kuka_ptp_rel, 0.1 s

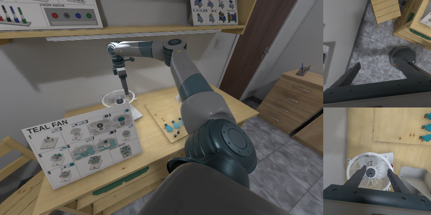R joints 110 50 -113 72 -76 87 139, 687 -473 210, 0 0 -100, -86 50 0, 81. L joints 14 116 5 111 121 -98 21, 378 533 385, 0 0 -100, 0 -100 0, 128. Torso joints 671. Base. Head -56 40. Camera 103 -69 606, 43 -63 -64, -83 -56 0

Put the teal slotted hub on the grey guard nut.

R: PTP_REL {A1 1.46, A2 3.67, A3 -0.88, A4 3.57, A5 -0.88, A6 0.28, A7 -0.03}
L: PTP_REL {A1 -0.04, A2 -0.07, A3 -0.05, A4 0.04, A5 -0.08, A6 0.06, A7 0.01}
